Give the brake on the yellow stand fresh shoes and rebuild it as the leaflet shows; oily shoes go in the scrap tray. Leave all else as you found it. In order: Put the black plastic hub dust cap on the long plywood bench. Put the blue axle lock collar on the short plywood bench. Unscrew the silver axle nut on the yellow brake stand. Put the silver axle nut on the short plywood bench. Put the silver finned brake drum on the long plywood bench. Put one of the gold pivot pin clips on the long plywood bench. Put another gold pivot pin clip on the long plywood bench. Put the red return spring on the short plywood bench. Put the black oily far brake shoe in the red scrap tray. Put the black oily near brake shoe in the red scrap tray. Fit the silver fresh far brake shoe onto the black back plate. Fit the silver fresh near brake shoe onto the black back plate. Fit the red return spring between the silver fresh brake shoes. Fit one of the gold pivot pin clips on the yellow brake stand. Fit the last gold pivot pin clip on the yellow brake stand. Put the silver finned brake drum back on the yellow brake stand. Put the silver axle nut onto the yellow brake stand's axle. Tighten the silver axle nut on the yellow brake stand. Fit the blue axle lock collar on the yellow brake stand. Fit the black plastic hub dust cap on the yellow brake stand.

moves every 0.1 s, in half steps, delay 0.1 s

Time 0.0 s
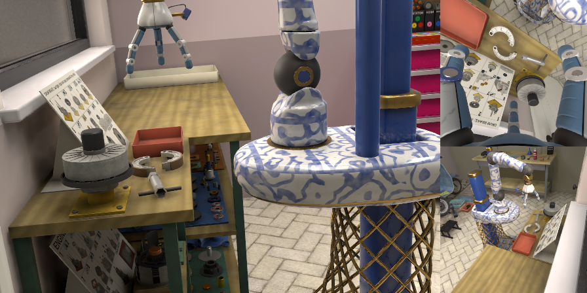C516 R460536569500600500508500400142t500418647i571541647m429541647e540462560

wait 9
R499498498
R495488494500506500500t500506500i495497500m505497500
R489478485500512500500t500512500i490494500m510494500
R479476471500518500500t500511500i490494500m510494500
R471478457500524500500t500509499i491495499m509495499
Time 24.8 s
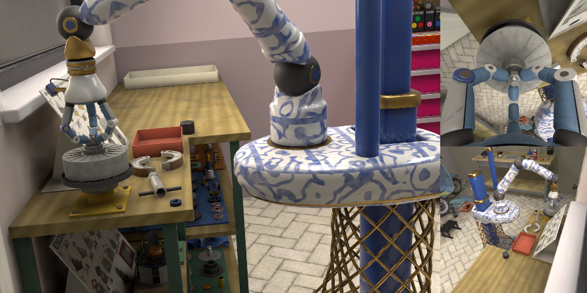C516 R425570518500600500579500562019t500483633i515509632m485509632e502481522

Rt500504500i496497500m504497500
Rt500499500i500499500m504497500
Rt500502498i495497497m504498497
Rt500510493i486492489m514492489
Rt500513491i483490486m516491486
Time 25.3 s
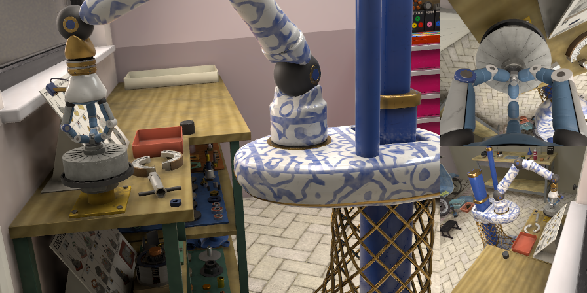C516 R426570518500600500579500562014t500485632i513508632m487507633e502481522

Rt500511493i484491488m515492488
Rt500511492i483491487m515491487
R500502500t500512492i483491486m515490486
R500504500m516490486
Rt500512491i482490484m517489485
R500506500t500513491i481490484
R500508500m518489484
Rt500514490i480489483m518488483
Ri479489482m519488483
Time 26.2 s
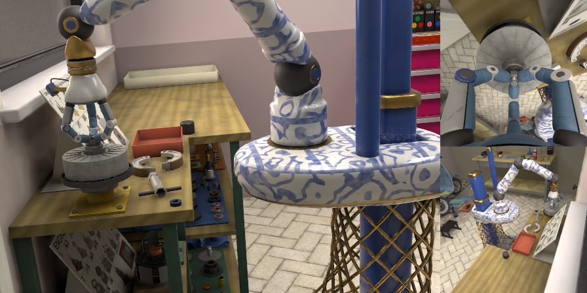C516 R425570518500600500579500562013t500486632i513507632m488508632e502481522

Rt500515490m519488482
Rt500515489i478488480m520487481
hold
R500508500500490500500t500516488i477488479m521486479
R500508500500480500500
R500506500500474500500t500517488i476487478m522486478
R500506500499468498500
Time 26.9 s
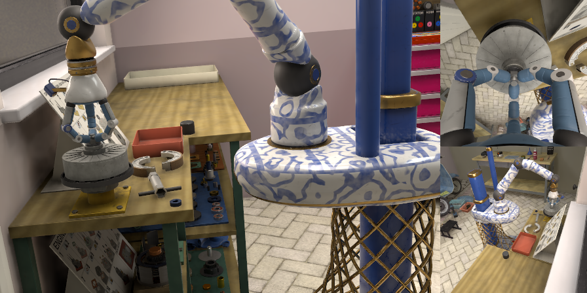C516 R426570518500600500571500570013t500486632i513507632m488508632e502481523

R500506500499460498500
R500506500500454500500
R500506500500442500500
R500506500502428499500
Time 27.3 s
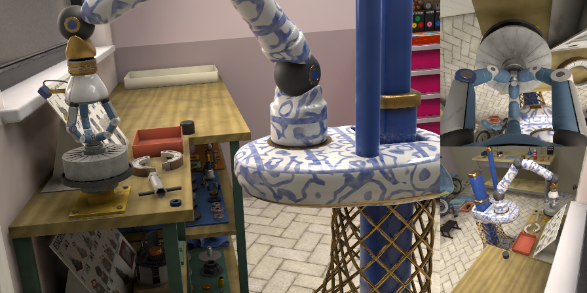C516 R426570518500600500543501590013t500486632i513507632m488508632e502480526

R500506500502408499500
R500506500499390498500
R498506501499384498500
R500506500502382499500
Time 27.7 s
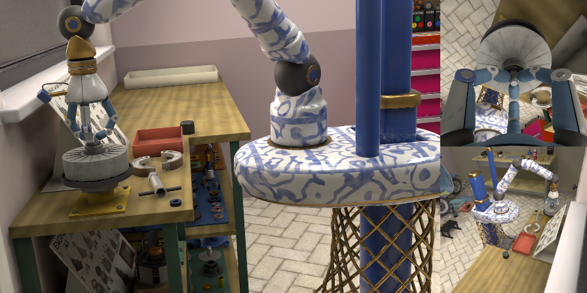C516 R426570518500600500469500595013t500486632i513507632m488508632e501478531

R500506500502382499500
R500506500499380498500
R500506500499380498500
R500506500502382499500
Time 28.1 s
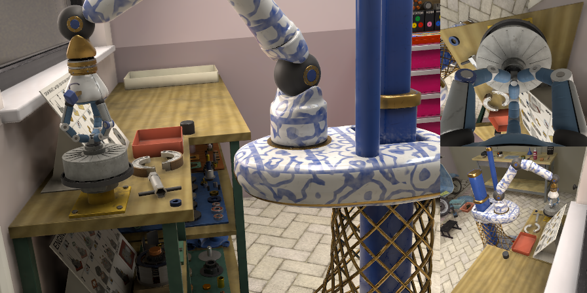C516 R426569518500600499407500538013t500486632i513508632m488508632e499477536

R500506500502380499500
R500506500500382497500
R500506500499382498500e493500515
R500506500500382500500
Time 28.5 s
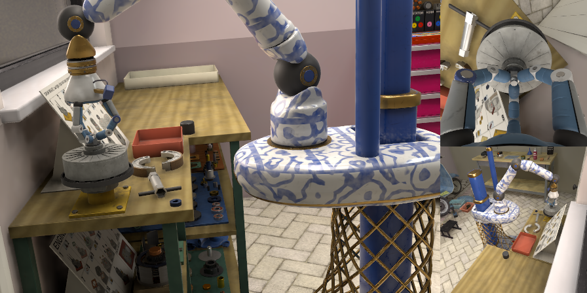C516 R425569518500600499412500452013t500486632i513507632m488508632e498477540

R502506499502384499500
R503506500502380499500
R503506500500382500500
R503506500500380500500
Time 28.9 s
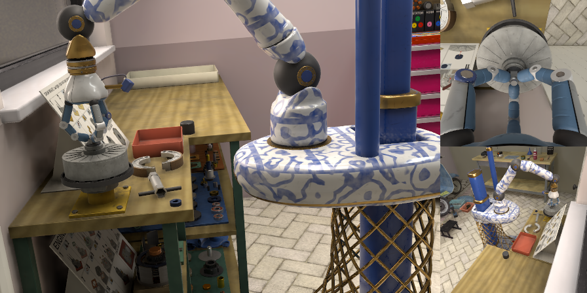C516 R425569518500600500479500402013t500486632i513508632m488508632e497477544

R503506500502380499500
R503506500502382499500i475488477m522485477
R504506502500380497500
R504506502499380498500
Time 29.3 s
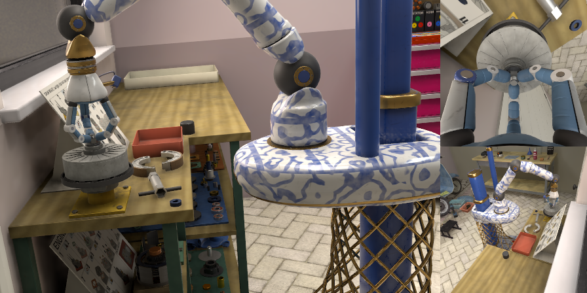C516 R425569518500600500562500421013t500486632i513507632m488508632e495477549

R504506502500382500500
R504506502500382500500
R504504502502382499500
R504504502500390497500
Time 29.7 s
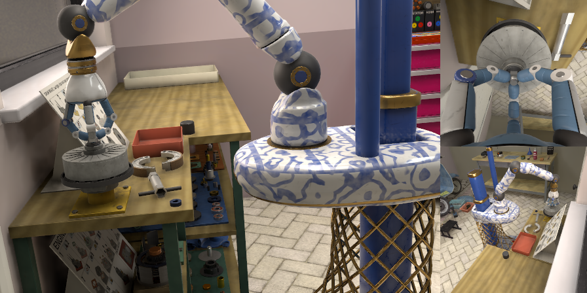C516 R425569518500600500600500497013t500486632i513507632m488508632e493478554

R502504503499430498500
hold
hold
hold
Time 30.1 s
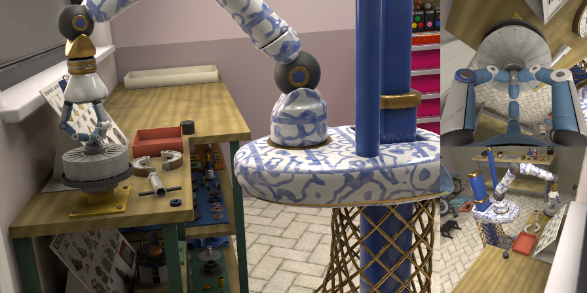C516 R425569518500600499596500527013t500486632i513507632m488508632e492479556

R500500500500500500500
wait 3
R502502503500502500500t500510493i483492487m514490487
R502504503502504499500t500502499i497498498m503498498
R502506503502506499500t500499500i501500500m499500500
R502506503500516500500t500499500i501501500m499501500
R502504503500554500500t500498500i502502500m498502500
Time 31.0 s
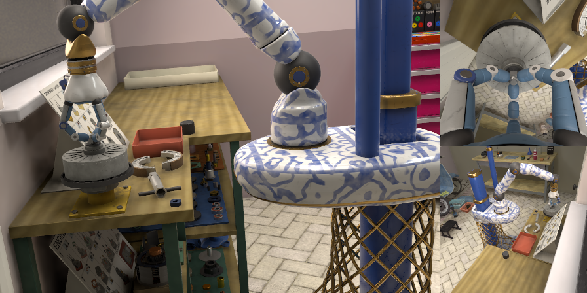C516 R426569518500600500597500523014t500484632i514507632m487507632e493478555

R501504502500596500500t500497500i503502500m497502500
R500502500500618500500t500496500i504502500m496502500
R501500502500622500500t500497500m496502501
R501498502500620500500m497501500
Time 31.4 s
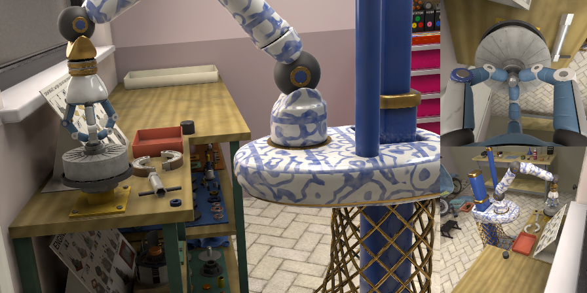C516 R426570518500600500589500455023t500480632i517509632m484510632e494478551

R500500500500620500500
R498500501500620500500i500501500
R498500501501620502500
R500500500501618502500
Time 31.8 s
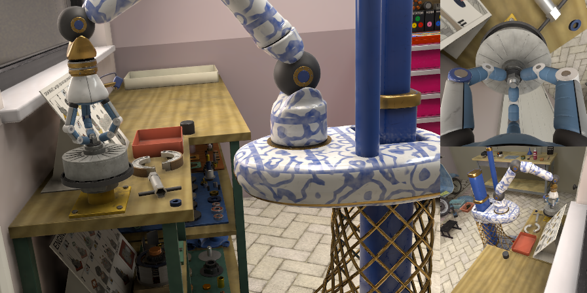C516 R426570518500600500520500402026t500479632i518510632m482511632e496477547

R500500497500620500500
R500498500500622500500
R500498500500622500500t500500501
R500500500500618500500
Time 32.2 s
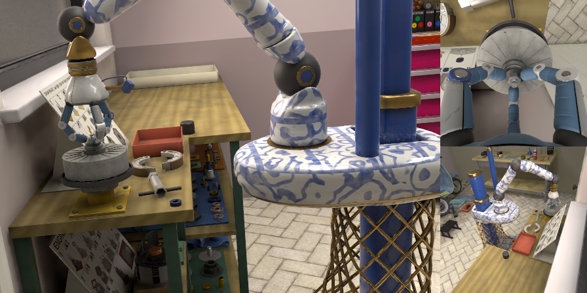C516 R426570518500600500436500423026t500479632i518510632m481511632e497477542

R500500500501618502500
R499500498501620502500
R500500500498620501500
R500500500498620501500
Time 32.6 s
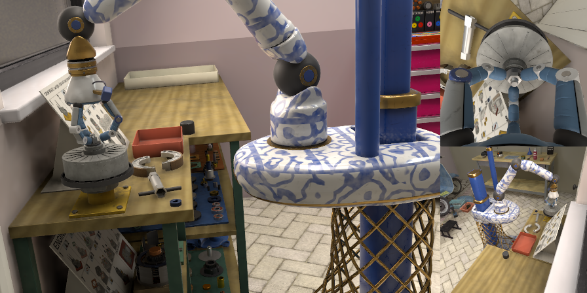C516 R426570518500600500400500502026t500479633i518510632m481511632e499477538

R500500500500620500500
R499500498500620500500e508506470
R499500498501620502500
R502498499501622502500
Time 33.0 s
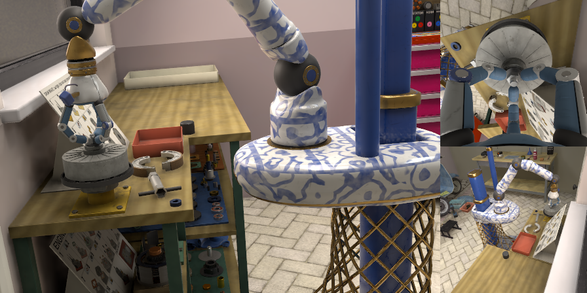C516 R425570518500600500439500579026t500479633i518510632m481511632e500478532

R502498499500620500500
R500500500500618500500
R499502498500620500500
R500500500501620502500
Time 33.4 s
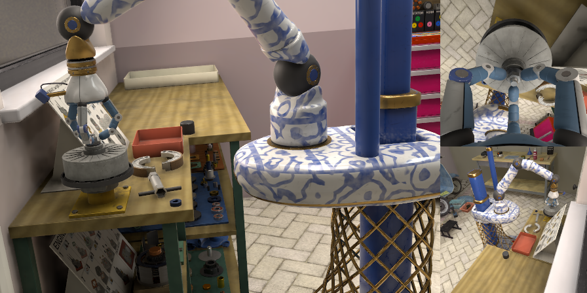C516 R426570518500600500524500597026t500479633i518510632m481511632e501480527

R500500500501618502500
R500500500500620500500
R499500498500610500500
R500500500501570502500
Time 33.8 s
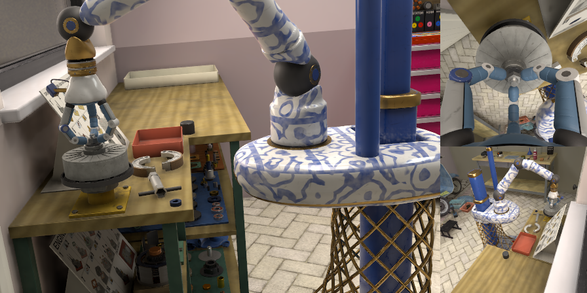C516 R425570518500600500591500542026t500479633i518510632m481511632e502482521

R500500500500526500500
R500498500
hold
Rt500503500i498499501m502499501
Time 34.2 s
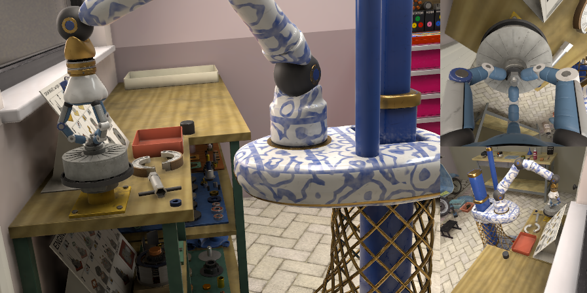C516 R425570518500600500598500522026t500479633i518510632m481511632e502482520

R500500500501498502500t500505500i496498501m504498501
R500500500500496500500m504498500
R503500500500492500500t500504500i495497500m505497500
R500500500500484500500t500504500i500500499m505497500
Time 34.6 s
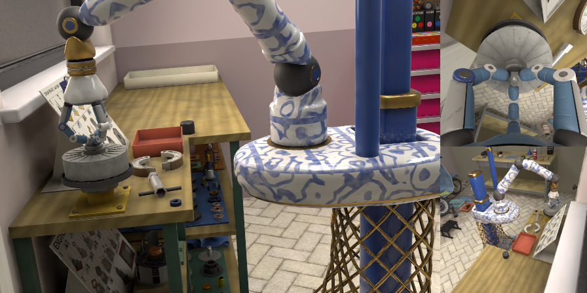C516 R425570518500600500597500524019t500483633i515509633m485509633e503482520

R500500500500444500500t500499500
R500500500500404500500t500501498i496497497m502499498
R500500503500386500500t500505496i490493494m506496494
R500498503500380500500t500509494i486491491m511494491
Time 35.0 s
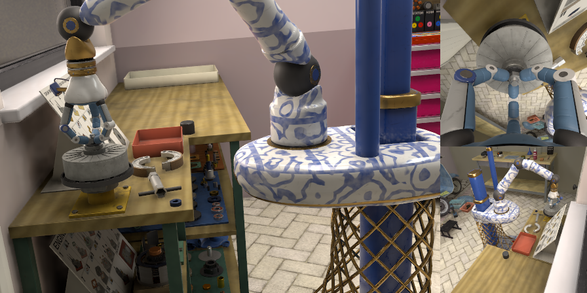C516 R426570518500600500573500568016t500484633i515509633m487507633e502480525

R500498500500380500500t500510493i485490489m515493489
R500498500500380500500t500510494i486491490
R500498500499380498500
R500498500500380497500i485493490
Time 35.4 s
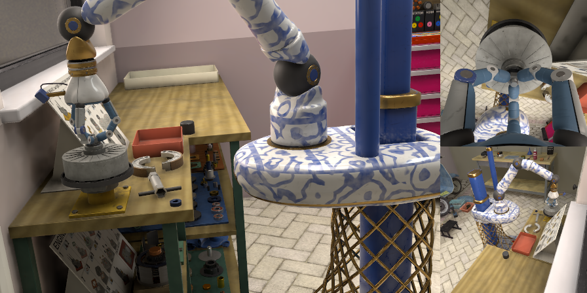C516 R426570518500600500493500600014t500486632i514507632m488508632e501478531

R498498501500380500500
R498498501500380500500
R500498500500380500500e495498516
R500498500499380498500
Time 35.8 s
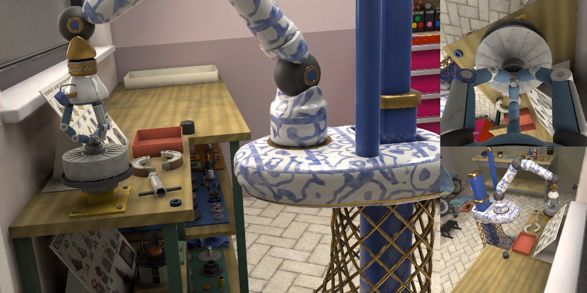C516 R426570518500600500418500557014t500486632i514507632m488508632e499477535

R500498500499378498500
R499498498502382499500
R499498498502380499500
R500498500500380500500
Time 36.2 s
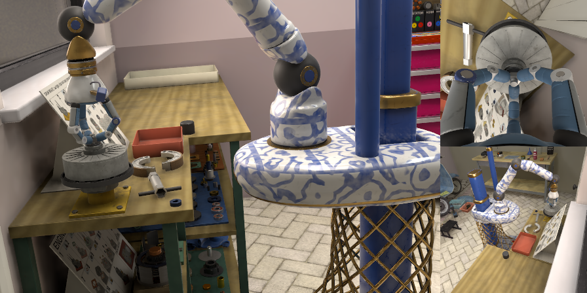C516 R425570518500600500404500470014t500485632i514507632m488508632e498477540

R500498500499380498500t500509494i485494490m513491489
R500498500500380500500
R500498500500380500500
R500498500500382500500
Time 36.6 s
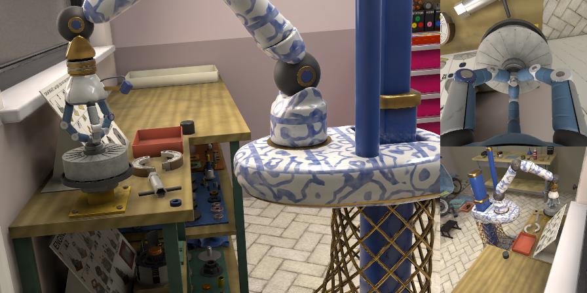C516 R425570518500600500464500407014t500485632i514507632m488508632e496477545

R500498500502382499500
R500498500502380499500
R500498500499378498500
R500498500499382498500
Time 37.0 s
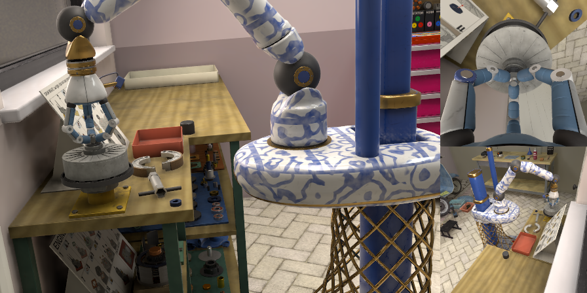C516 R425570518500600500551500414014t500485632i514507632m488508632e494478550

R500498500500382500500
R500498500500380500500
R500498500500380500500
R500498500500388500500e493502515
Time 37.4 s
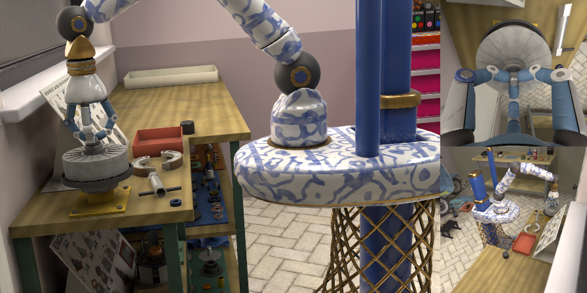C516 R425569518500600500599500486014t500486632i514507632m488508632e492479555

R500498500500432500500
R500498500500476500500i484495490
hold
hold
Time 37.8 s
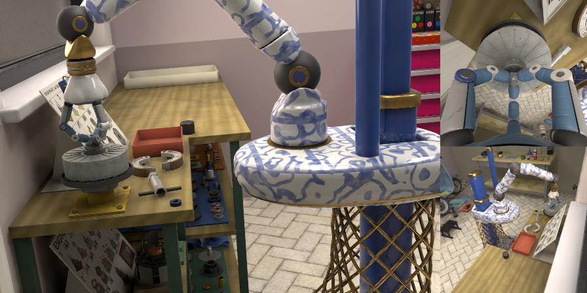C516 R425569518500600500596500528014t500486632i513507633m487508632e492479555

Rt500507496i488496493m510493492
R500498500500504500500t500502499i496498498m504497498
R500498500500508500500t500499500i501500500m499500500
R500498500500516500500t500499500m499501500
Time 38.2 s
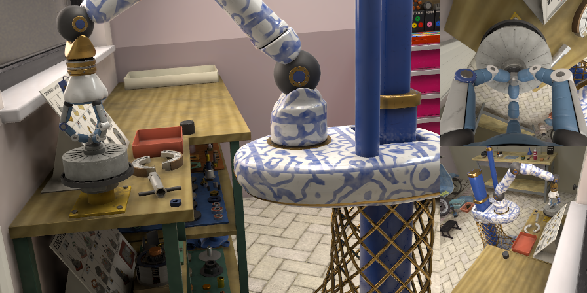C516 R425569518500600500597500525015t500485632i514508633m487508633e492479555

R500500500500554500500t500498500i501501500m498501500
R500500500500596500500t500498499i501501499m498501499
R500500500498618501500t500495499i503503499m497502499
R500500500498620501500i503503499m497501499
